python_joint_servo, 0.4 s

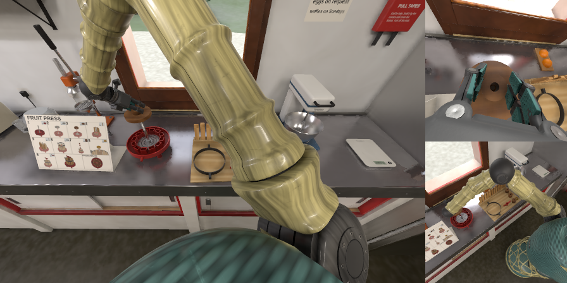R joints 134 -1 14 90 112 52 -64, 896 -208 298, 34 -55 -76, -85 -53 1, 49. Torso joints 771. Base. Head -40 45. Camera 113 -53 752, 54 -45 -71, -64 -77 0
arm.servo_j([2.338, -0.025, 0.250, 1.567, 1.959, 0.900, -1.122])
arm.gripper.move(0.049)
torso.move(0.771)
base.move(0.000, 0.000, 0.000)
head.move(-0.698, 0.785)

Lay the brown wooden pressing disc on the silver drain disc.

arm.servo_j([2.322, -0.038, 0.236, 1.568, 1.958, 0.879, -1.105])
arm.gripper.move(0.039)
head.move(-0.696, 0.785)
